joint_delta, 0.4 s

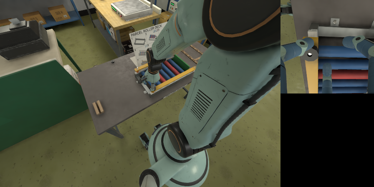R joints 13 2 133 2 34 12, 314 -76 113, 4 -2 -100, 90 -44 5, 56, tips 0 -34 146, 32 19 147, -32 18 147. Torso joints 264. Base. Head -31 60. Camera 31 176 645, 43 -26 -87, -51 -86 0

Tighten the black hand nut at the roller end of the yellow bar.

R530486527521512452491t500502501i496498500m505498500 B500500500 E500500
